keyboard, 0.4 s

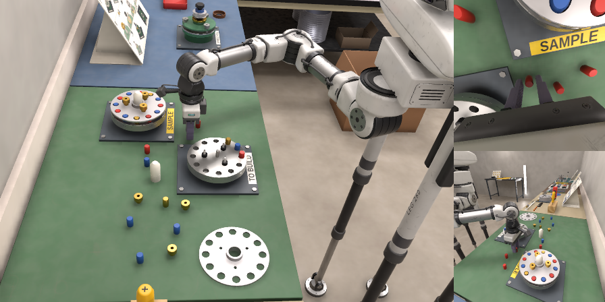R -43 844 1055, 0 100 1, -11 -1 99, 27. Base. Camera 1729, 5 65 76, 100 -8 0

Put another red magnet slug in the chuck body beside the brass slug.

> r3 x27
